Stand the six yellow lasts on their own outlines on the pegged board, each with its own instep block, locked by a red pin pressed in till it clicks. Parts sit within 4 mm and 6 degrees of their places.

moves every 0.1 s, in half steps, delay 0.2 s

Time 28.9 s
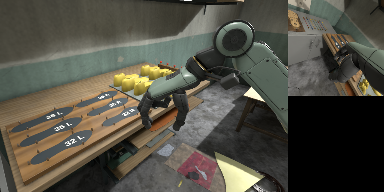C529 R510568340500600500402500520058t520517649i531595650m508594650r487548580e607557310

R496504498 B517501536
B521501545
B524501551
B527501556
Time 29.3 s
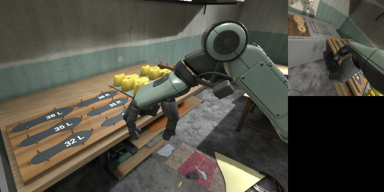C529 R497568325500600500401500510058t520517649i531595650m508594650r487548580e597557306

R499498498 B528502561
R499500498 B529502563
B529502561
B528502558
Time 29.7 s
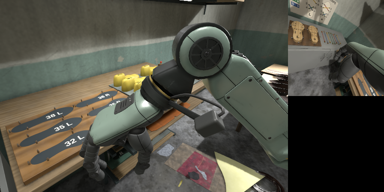C529 R481568297500600500400500492058t520518649i531595650m508594650r487548580e582557296

B526501555
B524501549
B520501543
B516501534
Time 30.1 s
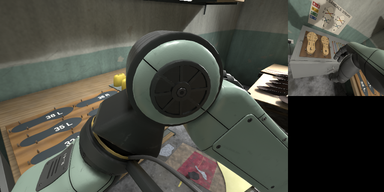C529 R470568269500600500403500475058t520518649i530595650m508594650r487548580e570557285

R502498502 B511501523
B506500513
R501498506 B503500503
B504500495
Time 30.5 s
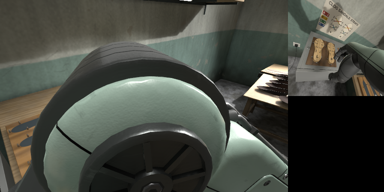C529 R466568255500600500405500468058t520518649i531595650m508594650r487548580e565557280

B507500488
B512500481
B516500474
B520500468
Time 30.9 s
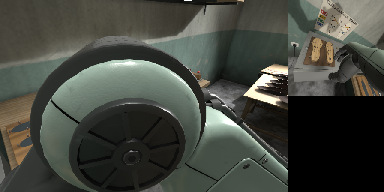C529 R463568262500600500404500471058t520518649i531595650m508594650r487548580e562557283

R499500504 B524499462
B528499456
B532499452
B535499447
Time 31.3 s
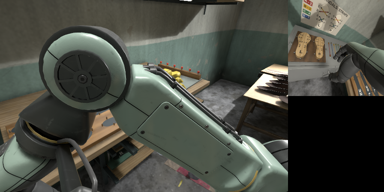C529 R451568287500600500402500481058t520518649i530595650m508594650r487548580e552557296

B537498442
R501500502 B539498439
B541498437
R501500502 B543497434
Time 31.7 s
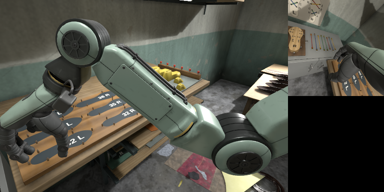C529 R438568326500600500400500498058t520518649i530595650m508594650r487548580e540557318

B544497432
B545497433
B545497432
B545497431
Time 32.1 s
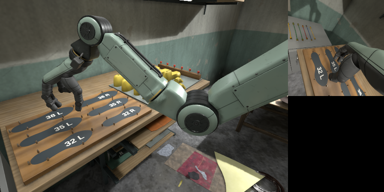C529 R433568374500600500402500519058t520518649i530595650m508594650r487548580e531557346

B544497433
B543497435
B542497438
B540497441
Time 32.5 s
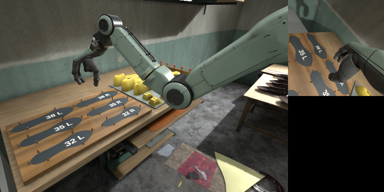C529 R437568424500600500408500539058t520518649i530595650m508594650r487548580e527557376

B537498445
B535498449
B532498452
B528498457
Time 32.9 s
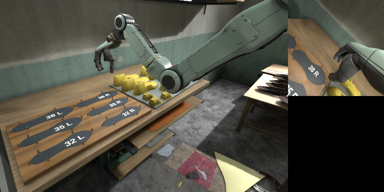C529 R449568465500600500416500554058t520518649i531595650m508594650r487548580e529557402

B525498464
B521499470
R499498497 B517499476
B513499480
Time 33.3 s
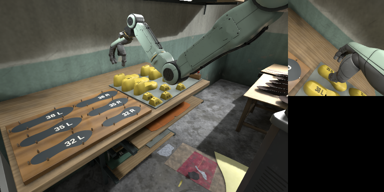C529 R461568491500600500423500564058t520518649i530595650m508594650r487548580e533557419

R500498496 B509499486
R499500496 B504499493
hold
R499498497
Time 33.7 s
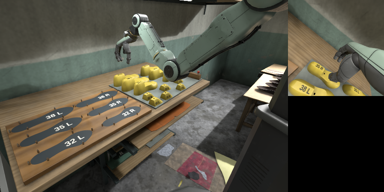C529 R466568500500600500426500567058t520518649i530595650m508594650r487548580e535557425

hold
hold
hold
hold
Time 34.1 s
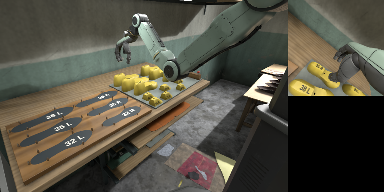C529 R466568499500600500426500567058t520518649i530595650m508594650r487548580e535557424

hold
B500500500
E510504
E535515
